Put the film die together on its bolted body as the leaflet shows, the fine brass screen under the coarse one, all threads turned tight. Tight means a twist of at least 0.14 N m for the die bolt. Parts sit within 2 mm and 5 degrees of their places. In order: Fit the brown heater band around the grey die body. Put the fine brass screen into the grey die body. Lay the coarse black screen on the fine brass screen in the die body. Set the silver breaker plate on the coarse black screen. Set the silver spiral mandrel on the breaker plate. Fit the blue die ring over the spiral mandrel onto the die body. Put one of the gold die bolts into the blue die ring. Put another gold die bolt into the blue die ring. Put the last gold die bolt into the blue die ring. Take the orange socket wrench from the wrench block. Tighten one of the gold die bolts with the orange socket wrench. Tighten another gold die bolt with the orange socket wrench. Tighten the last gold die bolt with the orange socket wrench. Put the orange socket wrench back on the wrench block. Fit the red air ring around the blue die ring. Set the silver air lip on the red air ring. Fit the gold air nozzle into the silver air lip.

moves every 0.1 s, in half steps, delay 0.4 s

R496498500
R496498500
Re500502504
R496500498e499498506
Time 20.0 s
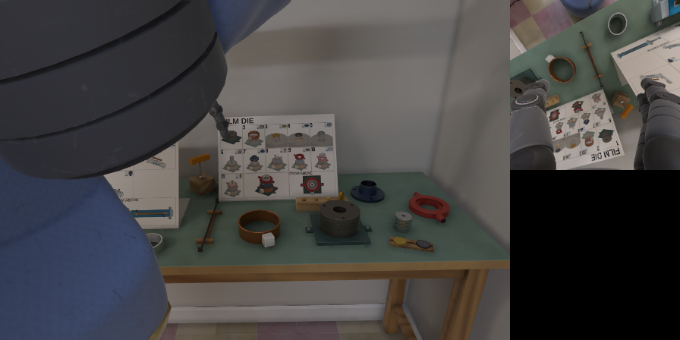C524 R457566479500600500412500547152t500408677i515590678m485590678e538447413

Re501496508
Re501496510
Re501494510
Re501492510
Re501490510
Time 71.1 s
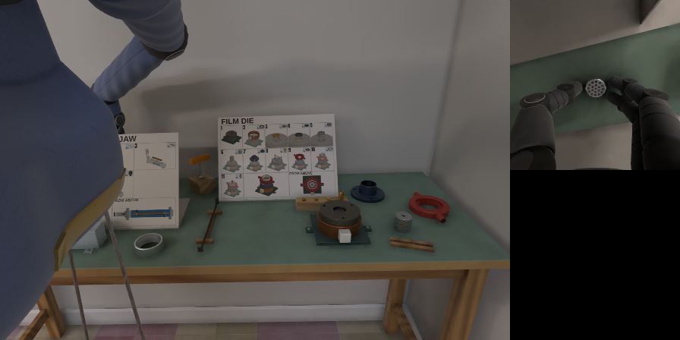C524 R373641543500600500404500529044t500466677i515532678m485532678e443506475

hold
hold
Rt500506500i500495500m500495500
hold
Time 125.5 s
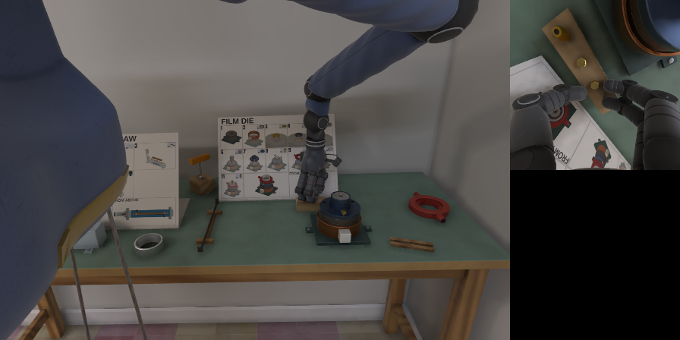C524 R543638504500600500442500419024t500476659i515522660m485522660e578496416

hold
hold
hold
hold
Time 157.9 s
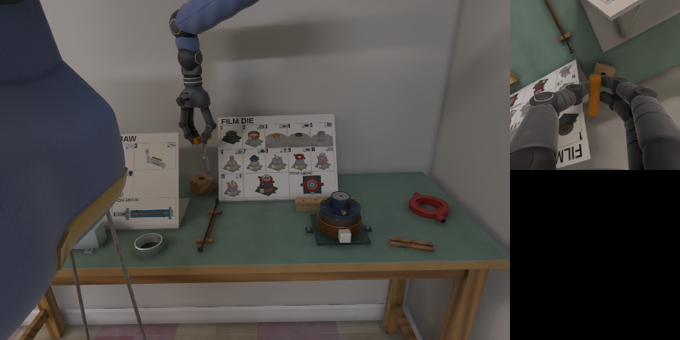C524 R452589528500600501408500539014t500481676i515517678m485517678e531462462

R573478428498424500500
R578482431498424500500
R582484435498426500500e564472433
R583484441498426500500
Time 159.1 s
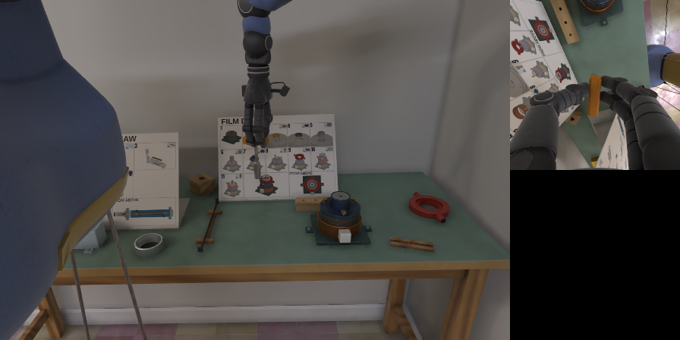C524 R506580488500600500475500403014t500481676i515517678m485517678e575443418

R591498472500430498500
R583502473498434498500e536526437
R572504476500442500500e535548439
R550512482500458500500e528552454
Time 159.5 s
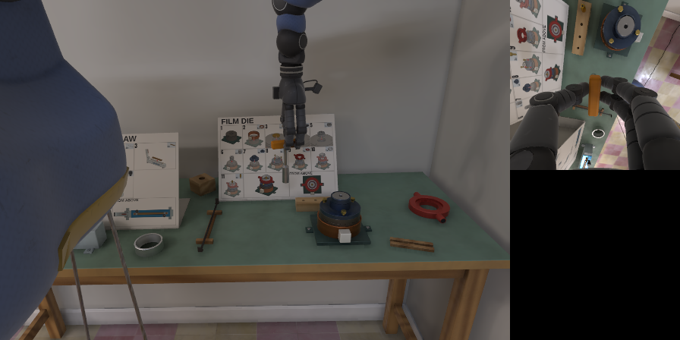C524 R527579481499600500530500405014t500481676i515517678m485517678e585442401

R527516488500474498500e516546477
R510512497500488498500t500523490i500481492m500480491e509532491
hold
hold
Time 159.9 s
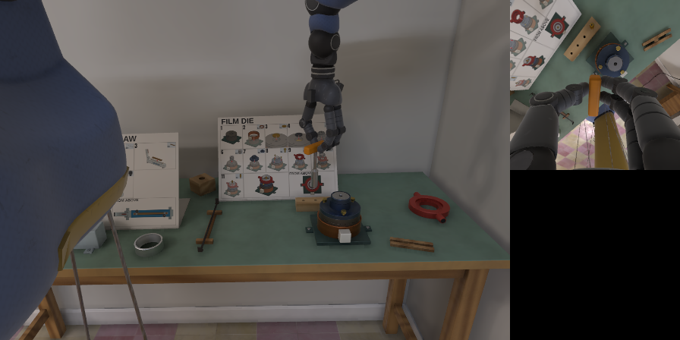C524 R545581476499600500569501428014t500481676i515517678m485517678e593450388

hold
hold
R500498500
R502500502
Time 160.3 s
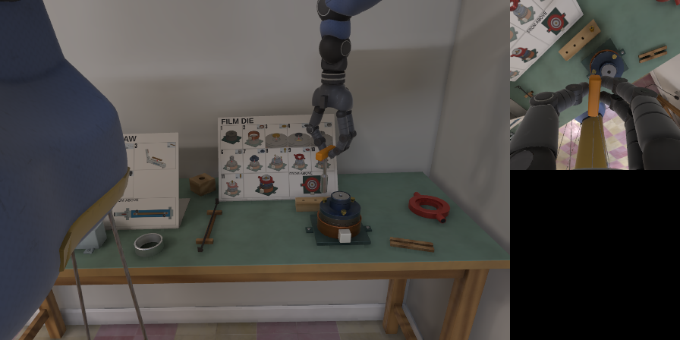C524 R548584476500600500575500434014t500481676i515517678m485517678e594454387

R504502504e500512504
R504502504e502516500
R500502502e502524502
R498504500e502524502
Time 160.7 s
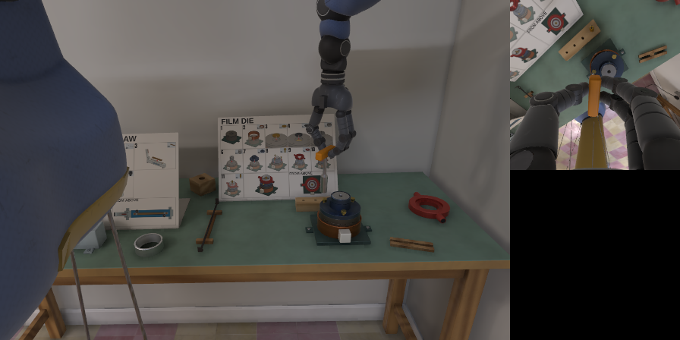C524 R548584476500600500575500434014t500481676i515517678m485517678e594454388

R498508498
R498508498
R498506498
R496506498
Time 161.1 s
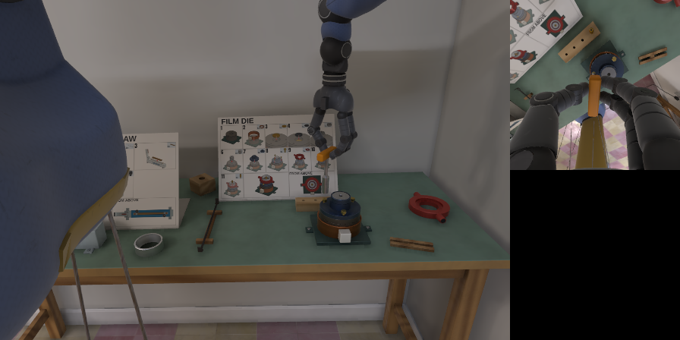C524 R549585477500600500575500434014t500481676i515517678m485517678e594458388

R496506498
R496508500
R498508498
R498506498
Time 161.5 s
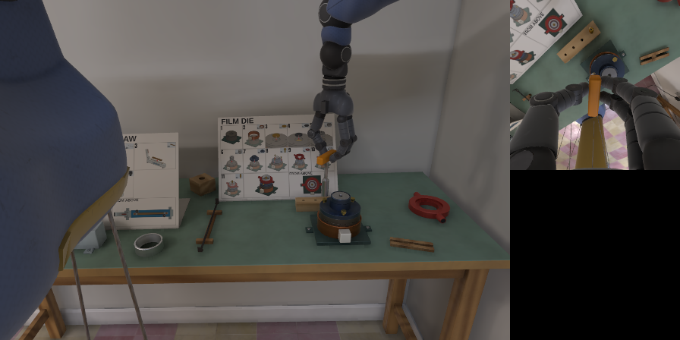C524 R549588477500600500575500434014t500481676i515517678m485517678e594459388

R498504498
R496504498
hold
hold
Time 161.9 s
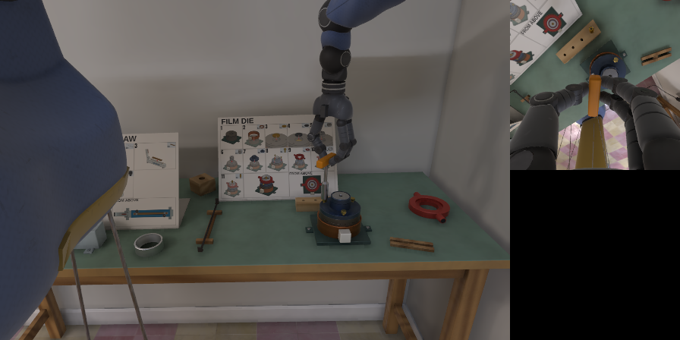C524 R549590477500600500575500434014t500481676i515517678m485517678e594460389

R498496498500506500500
R501496494500540500500
R501496490500576500500e505510488
R501496486500592500500e503510492
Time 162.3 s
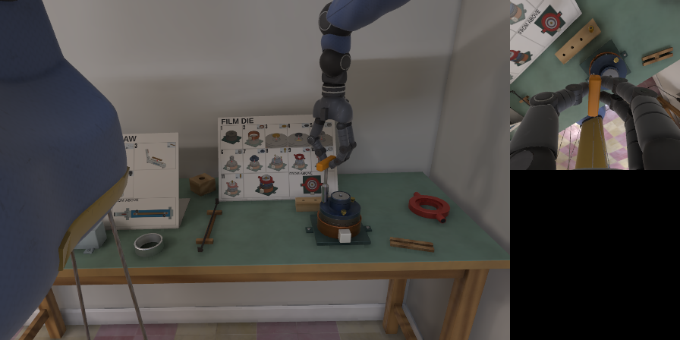C524 R549592477500600500575500434014t500481676i515517678m485517678e594460389

R499496486500594500500e505512488
R495498488500594500500e505516488
R493496487500594500500e503516492
R493496487500594498500e503510494
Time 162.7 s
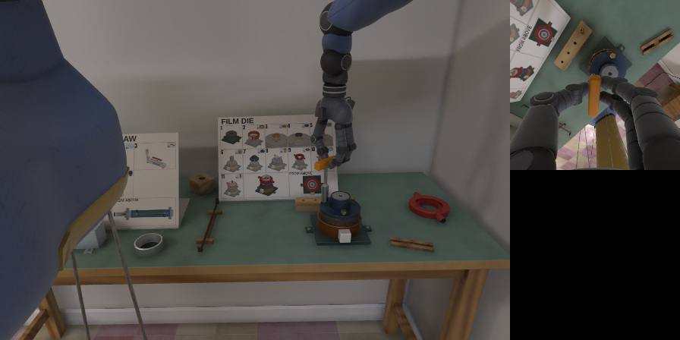C524 R550592476500600500545500411014t500481676i515517678m485517678e595462387

R491496489500592498500
R489496489500592500500
R489496491500592500500
R489496493500590500500e500506500
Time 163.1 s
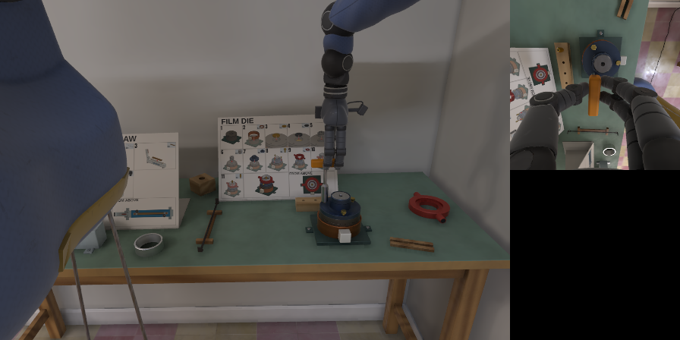C524 R550592473500600500475500403014t500480676i515517678m485517678e596464385

R486496495500590500500
R486496499500590500500
R486496499500590500500
R486496499500590500500e500506502
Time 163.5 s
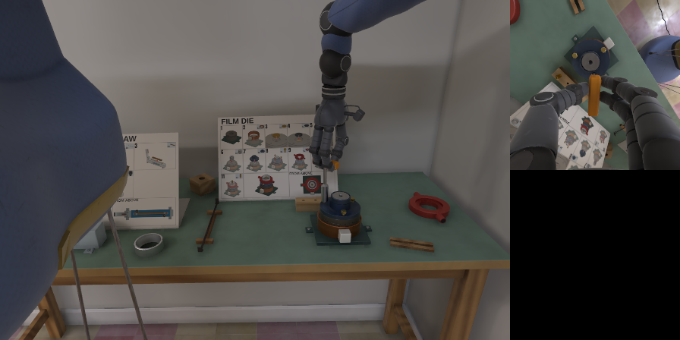C524 R548592471500600500418500442014t500481676i515517678m485517678e596466384

R486496503500592500500e497502508
R488496505500592498500e497506510
R489496507500592498500e499510506
R491496507500592500500e500510504
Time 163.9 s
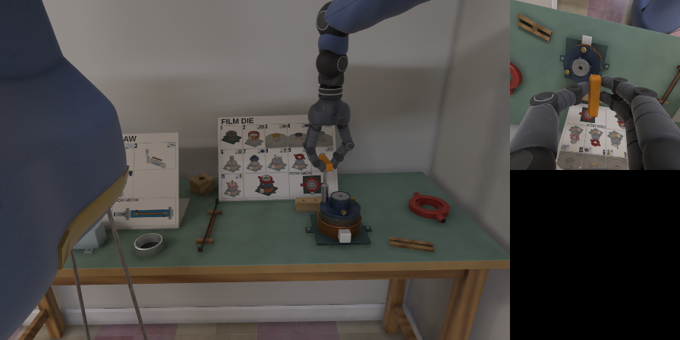C524 R546592471500600500400500498014t500480676i515517678m485517678e596468384

R493496507500594500500e497508508
R493496507500594500500e495510510
R495496510500594498500e499512506
R497496510502594498500e500510502
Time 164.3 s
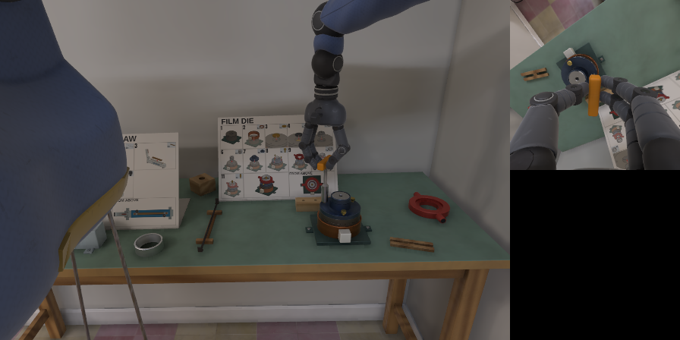C524 R543592473500600500428500570014t500480676i515517678m485517678e595469386

R499496510502594498500e500506504
R501496508500596500500e498510504
R503498508500598500500e498510504
R503494506500582498500e500512502
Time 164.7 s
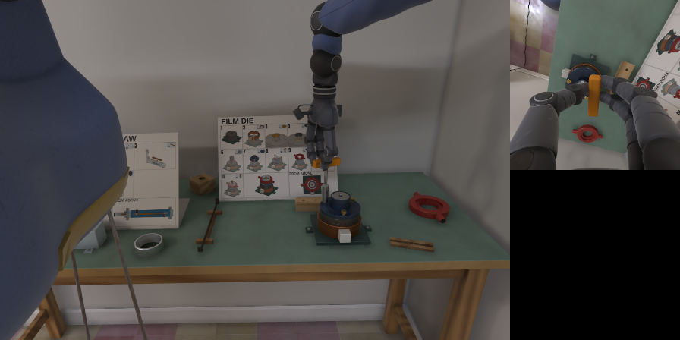C524 R543592475500600500492500600014t500480676i515517678m485517678e595471388

R502488502500544498500
R498484498
R496480498
R494484495500484500500
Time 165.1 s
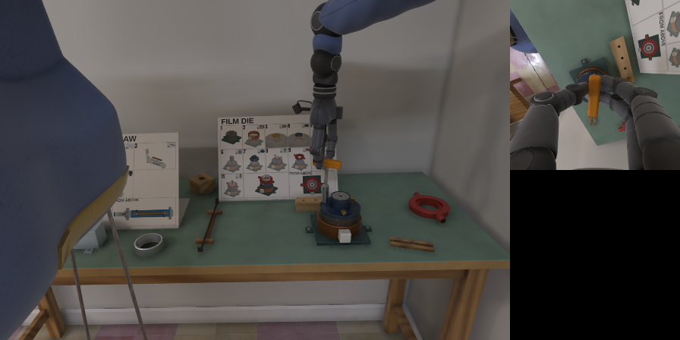C524 R544592477500600500559500580014t500480676i515517678m485517678e595472389

R493490493500448500500e502494496
R491496491500416500500e502492496
R491496489500404500500e500492498
R493496485498404500500e500496498
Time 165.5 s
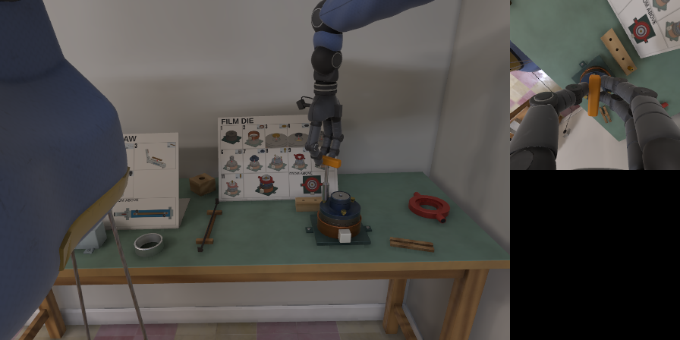C524 R544590477500600500567500574014t500480676i515517678m485517678e595472388

R495496486498404500500e505496492
R497496486500404500500e503498490
R499494488500406502500e503496490
R503496486500406500500e501496492
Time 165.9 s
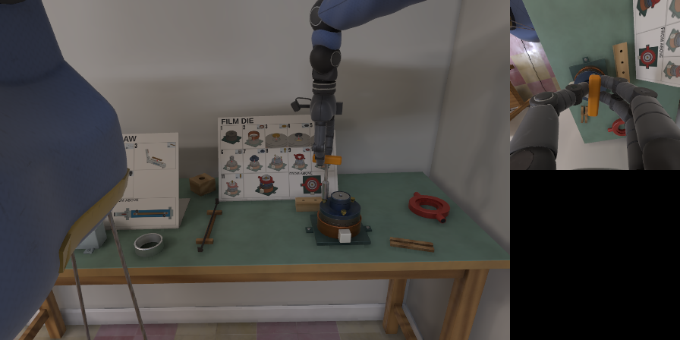C524 R543589476500600500512500599014t500480676i515517678m485517678e595470388

R505496488500406500500e503496490
R505496490500406500500e503500490
R505496490500408500500e503496490
R507496493500408500500e503492492
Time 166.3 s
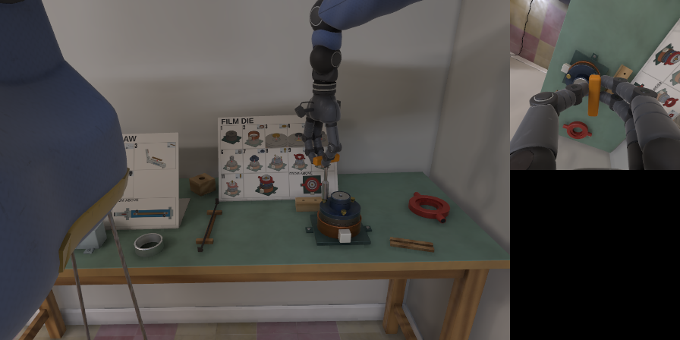C524 R543589473500600500443500582014t500480676i515517678m485517678e596468385

R508496495500408500500e503494492
R508494497500406500500e500498496
R508496499500406500500e500496498
R508494501500408500500
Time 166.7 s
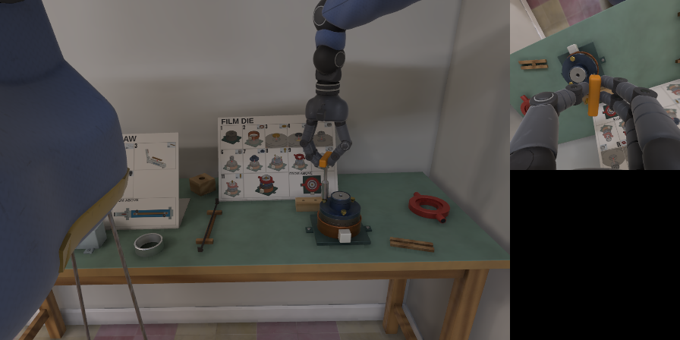C524 R545590471500600500403500526014t500480676i515517678m485517678e596467383

R508496503500408500500
R508498503500408500500
R505496506500408500500e500492502
R503496508500408500500
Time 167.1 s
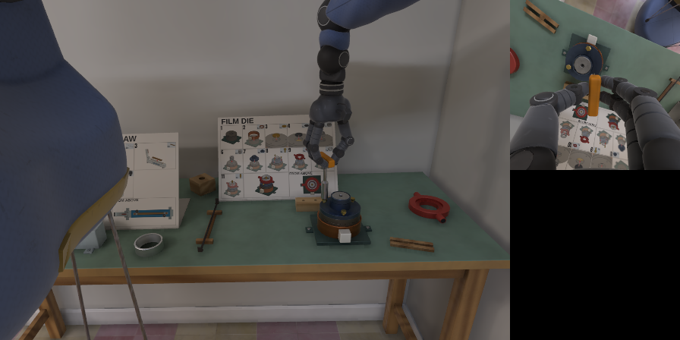C524 R547589471500600500410500456014t500480676i515517678m485517678e596465383

R503494508500406500500
R501496508502408500500e495492510
R499498508502408500500e495488510
R497498506500432500500
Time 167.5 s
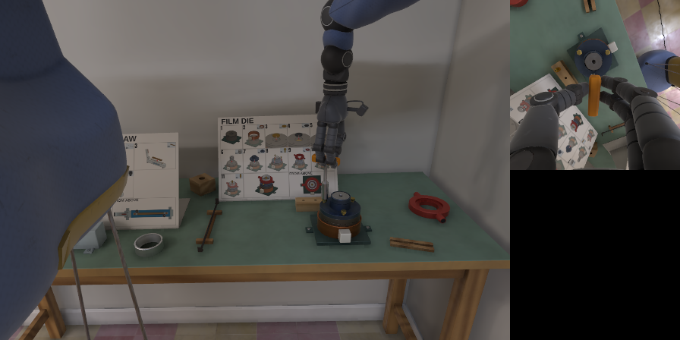C524 R549590473500600500459500409014t500480676i515517678m485517678e596464384

R498496502500470500500
hold
hold
R496496498500500500500
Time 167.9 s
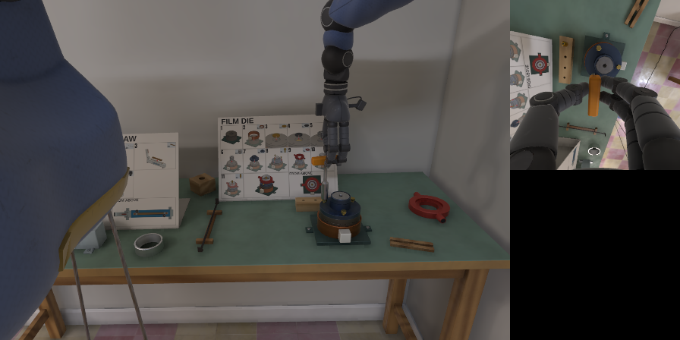C524 R550590475500600500526500403014t500480676i515517678m485517678e595462386

R496498498
R496504498
R498506498
R498506498
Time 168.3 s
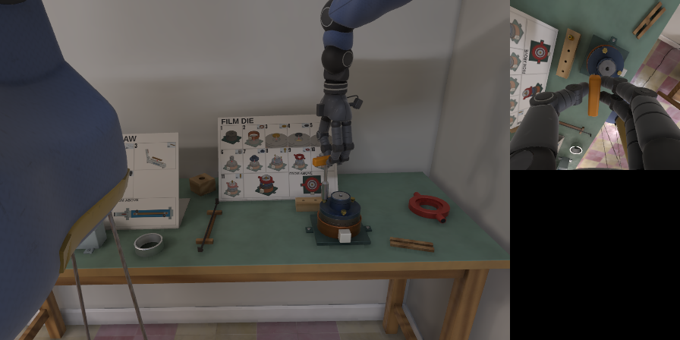C524 R550590475500600500533500405014t500480676i515517678m485517678e595462386

R496504498
hold
hold
R498496498500506500500
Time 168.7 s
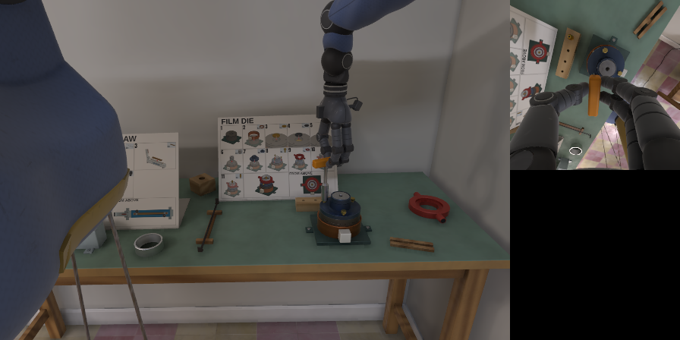C524 R550592475500600500533500405014t500480676i515517678m485517678e595463387

R497496494500538500500
R497496490500574500500
R495496488500590500500e505510488
R493496487500592500500e503504494
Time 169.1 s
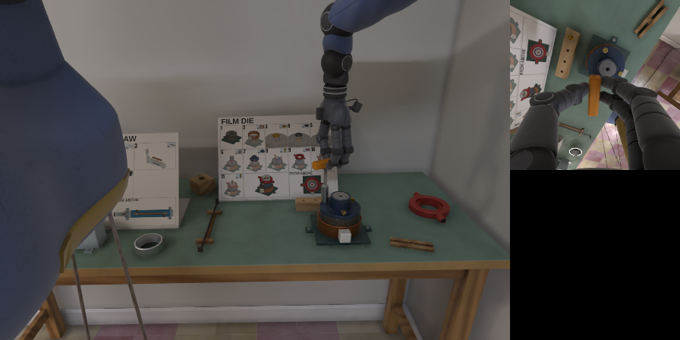C524 R550592475500600500531500405014t500480676i515517678m485517678e595463387

R491496487500594500500
R491496489500594500500
R489496491500592500500
R487496493500592500500e500510498
